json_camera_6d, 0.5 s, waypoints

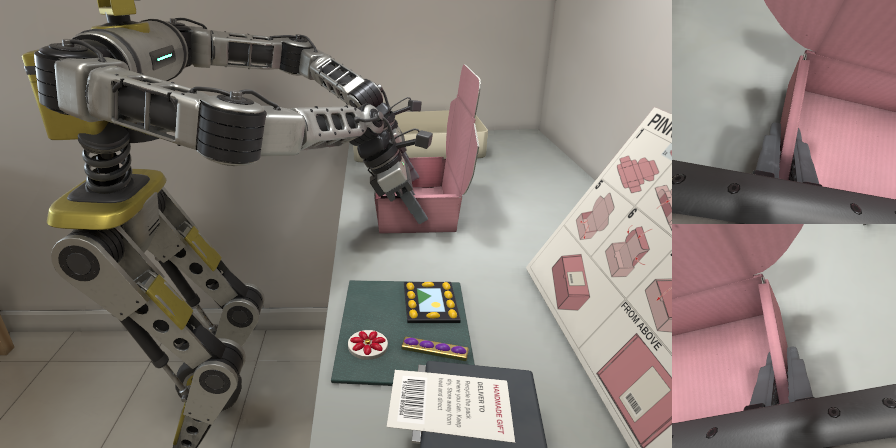R 162 -19 952, 56 76 33, -7 44 -89, 9. L 180 -118 1154, 55 76 33, -7 44 -89, 9. Base. Camera 1230, -6 -90 -44
{"right": {"position": [0.162, -0.019, 0.952], "rotation": [0.829, -0.471, -0.302, -0.073, 0.444, -0.893], "gripper": 0.009}, "left": {"position": [0.180, -0.118, 1.154], "rotation": [0.831, -0.469, -0.300, -0.073, 0.443, -0.894], "gripper": 0.009}, "base": [0.000, 0.000, 0.000]}

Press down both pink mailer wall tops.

{"right": {"position": [0.165, 0.008, 0.963], "rotation": [0.832, -0.465, -0.301, -0.076, 0.442, -0.894], "gripper": 0.008}, "left": {"position": [0.181, -0.093, 1.168], "rotation": [0.835, -0.462, -0.298, -0.075, 0.441, -0.894], "gripper": 0.008}, "base": [0.000, 0.000, 0.000]}
